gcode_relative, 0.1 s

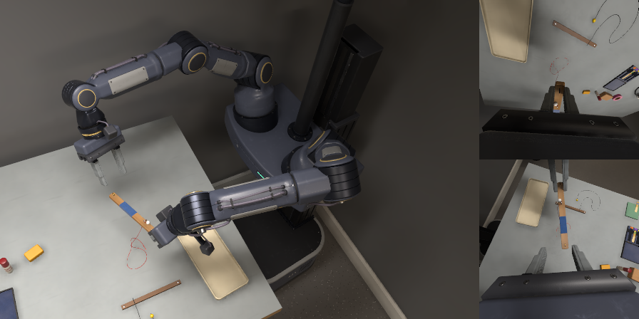R 637 -25 246, -3 49 -87, 96 27 12, 50. L 607 164 196, 24 -39 -89, 95 26 14, 17. Camera 836 654 1240, -41 -44 -80, -82 56 11

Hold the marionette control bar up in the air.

T1 G91 G1 X1.6 Y0.5 Z-0.4 A0.3 B0.2 C-0.8 S50.0
T2 G91 G1 X0.0 Y-0.2 Z0.8 A-0.2 B0.6 C-0.5 S0.0
